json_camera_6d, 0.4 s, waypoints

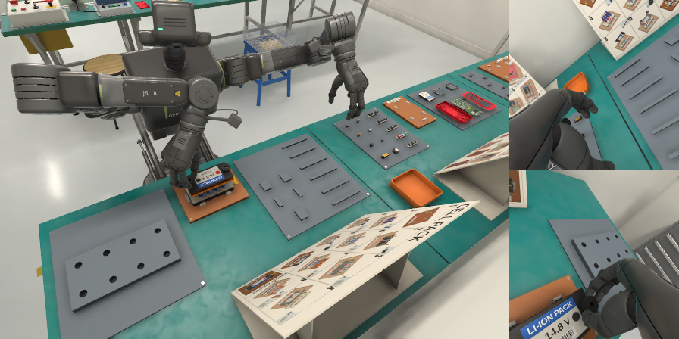R -167 26 704, -5 66 75, -47 65 -60, 17, tips 14 30 124, 23 62 126, 6 62 125, -10 43 56, -22 42 51. L 267 -192 842, -5 66 75, -51 -66 55, 74, tips 15 -2 124, 24 -91 126, 7 -91 125, -10 -40 66, -21 -39 59. Base. Camera 639, 5 -66 -75
{"right": {"position": [-0.167, 0.026, 0.704], "rotation": [0.881, 0.382, -0.278, -0.470, 0.648, -0.599], "gripper": 0.017, "thumb": [0.014, 0.030, 0.124], "index": [0.023, 0.062, 0.126], "middle": [0.006, 0.062, 0.125], "ring": [-0.010, 0.043, 0.056], "little": [-0.022, 0.042, 0.051]}, "left": {"position": [0.267, -0.192, 0.842], "rotation": [-0.859, 0.352, -0.372, -0.510, -0.662, 0.549], "gripper": 0.074, "thumb": [0.015, -0.002, 0.124], "index": [0.024, -0.091, 0.126], "middle": [0.007, -0.091, 0.125], "ring": [-0.010, -0.040, 0.066], "little": [-0.021, -0.039, 0.059]}, "base": [0.000, 0.000, 0.000]}

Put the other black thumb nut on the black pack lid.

{"right": {"position": [-0.167, 0.026, 0.704], "rotation": [0.177, 0.744, -0.644, -0.983, 0.101, -0.153], "gripper": 0.002, "thumb": [0.018, 0.047, 0.119], "index": [0.021, 0.051, 0.122], "middle": [0.006, 0.056, 0.123], "ring": [-0.010, 0.043, 0.056], "little": [-0.021, 0.041, 0.051]}, "left": {"position": [0.267, -0.192, 0.842], "rotation": [-0.859, 0.352, -0.371, -0.509, -0.662, 0.550], "gripper": 0.073, "thumb": [0.015, -0.002, 0.124], "index": [0.024, -0.091, 0.126], "middle": [0.006, -0.090, 0.125], "ring": [-0.010, -0.040, 0.066], "little": [-0.021, -0.039, 0.059]}, "base": [0.000, 0.000, 0.000]}
